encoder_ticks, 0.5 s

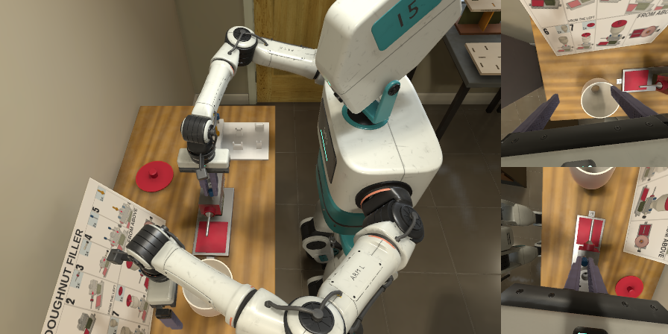R joints 105 12 -100 88 -75 84 -12, 453 -5 1001, 1 1 -100, 100 -8 1, 15. L joints 119 46 -118 86 -70 86 -145, 510 299 1037, 0 0 -100, 0 -100 0, 128. Torso joints 382. Base. Camera 318 564 1864, 2 -60 -80, -100 3 -4
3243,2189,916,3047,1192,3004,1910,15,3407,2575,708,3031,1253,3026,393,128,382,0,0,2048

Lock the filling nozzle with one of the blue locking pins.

3213,2186,895,3052,1165,2977,1916,0,3407,2575,709,3031,1253,3026,392,128,382,0,0,2048
